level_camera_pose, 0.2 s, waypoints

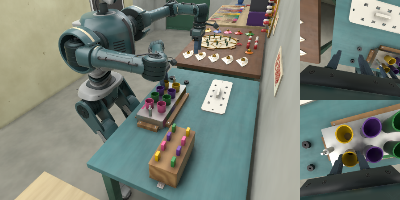R 53 552 946, 18 98 -8, -44 1 -90, 40. L 250 432 1119, 1 100 1, -45 1 -90, 53. Base. Camera 627, -3 57 82, 100 5 0
R513638486518598492456501410040 L562608530501600501455501410053 B500500500

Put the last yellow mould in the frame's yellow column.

R513638486518598492456501410052 L562608530501600501455501410092
